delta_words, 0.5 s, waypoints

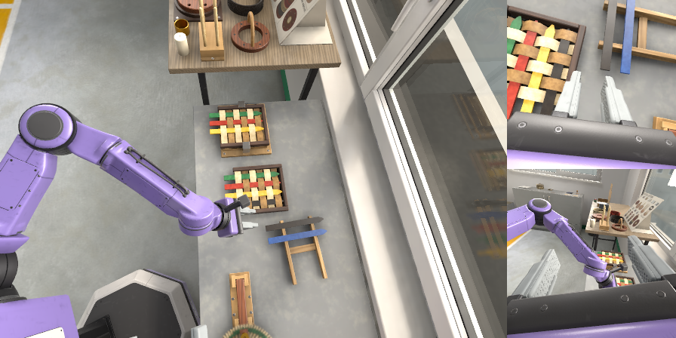R -92 415 -85, -16 7 98, 94 -30 18, 94. L 45 770 147, 65 75 11, 17 0 -99, 30. Camera 851, 6 93 37, 100 -7 0

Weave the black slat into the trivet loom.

R left 1 tipaway 0 L right 9 near 25 tipaway 0
